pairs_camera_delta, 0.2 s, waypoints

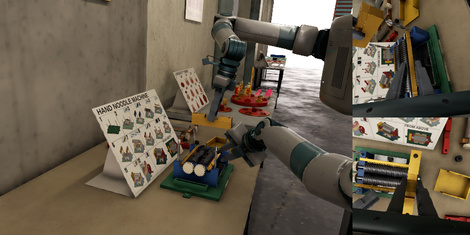R 135 -1 1079, -25 91 34, 36 -23 90, 22. L 157 128 981, -37 33 87, 61 79 -4, 20. Base. Camera 483, 5 -96 -27

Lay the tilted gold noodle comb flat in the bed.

R: position x=+1 y=-3 z=-1 rotation rx=+0.0 ry=+0.0 rz=+0.1 grip=-21 | L: position x=-7 y=+7 z=+15 rotation rx=-0.3 ry=+0.1 rz=-0.4 | base forward=+0 left=+0 turn_left=+0.0
